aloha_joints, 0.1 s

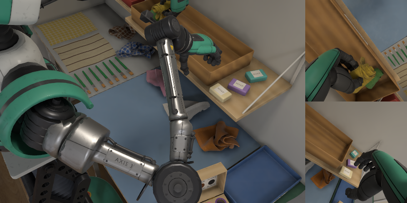R joints 60 58 -35 131 54 -97 52, 440 -203 540, 18 -1 -98, 98 0 18, 60, tips 15 9 124, 21 84 125, 4 84 125, -13 85 121, -27 87 109. L joints 100 5 -93 37 83 -102 -60, 587 158 496, 4 80 -61, -4 61 79, 15, tips 16 -32 124, 21 -62 125, 4 -63 125, -12 -57 122, -27 -60 110. Torso joints 458. Base. Camera -26 -653 1092, 38 55 -75, 83 -56 1
[1.754, 0.082, -1.629, 0.639, 1.447, -1.783, -1.048, 0.16, 0.016, -0.032, 0.124, 0.021, -0.062, 0.125, 0.004, -0.063, 0.125, -0.012, -0.057, 0.122, -0.027, -0.060, 0.110, 1.044, 1.018, -0.611, 2.288, 0.939, -1.688, 0.909, 0.62, 0.015, 0.009, 0.124, 0.021, 0.084, 0.125, 0.004, 0.084, 0.125, -0.013, 0.085, 0.121, -0.027, 0.087, 0.109, 0.458, 0.000, 0.000, 0.000]

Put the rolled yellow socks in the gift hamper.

[1.714, 0.024, -1.655, 0.556, 1.410, -1.758, -1.079, 0.00, 0.015, -0.037, 0.122, 0.021, -0.059, 0.124, 0.004, -0.061, 0.124, -0.012, -0.057, 0.122, -0.027, -0.060, 0.110, 1.044, 1.016, -0.612, 2.287, 0.939, -1.688, 0.909, 0.62, 0.015, 0.009, 0.124, 0.021, 0.084, 0.125, 0.004, 0.085, 0.125, -0.013, 0.085, 0.121, -0.027, 0.087, 0.109, 0.458, 0.000, 0.000, 0.000]
